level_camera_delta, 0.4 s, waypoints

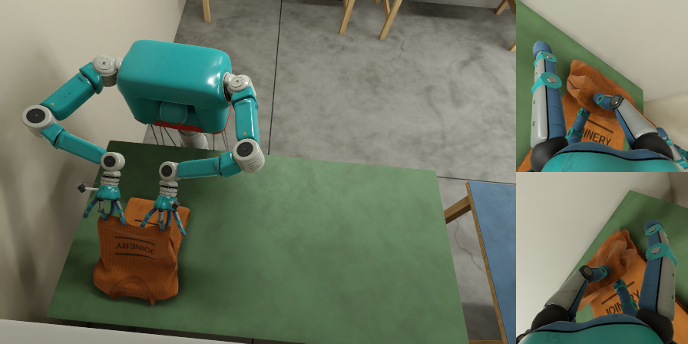R -523 1141 400, -14 48 -87, 19 87 45, 1, tips 0 7 119, 75 0 122, 0 21 120, -76 0 122. L -307 1134 360, -15 46 -87, -18 -88 -44, 1, tips 0 -8 119, 83 0 119, 0 -22 121, -76 0 121. Base. Camera 1353, 3 88 47, 100 -3 0

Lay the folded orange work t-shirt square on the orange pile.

R513590575510500499499t500522477i500500500m500464474r500500500 L513592574510500498499t500477477i502500498m500537473r500500500 B500500500
